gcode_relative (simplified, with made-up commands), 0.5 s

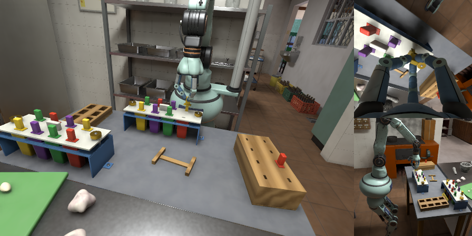R 327 36 156, 0 2 -100, -11 99 2, 9, tips 0 -12 145, 12 7 146, -11 6 146. Base. Camera 947 177 383, -86 -24 -45, -31 95 8

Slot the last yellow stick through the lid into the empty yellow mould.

G91 G1 X-0.3 Y-1.3 Z-23.1 A0.2 B0.0 C0.2 S11.7
M100 (thumb) 0.0 -11.0 4.5
M100 (index) 19.2 8.9 10.1
M100 (middle) -19.1 7.1 9.9
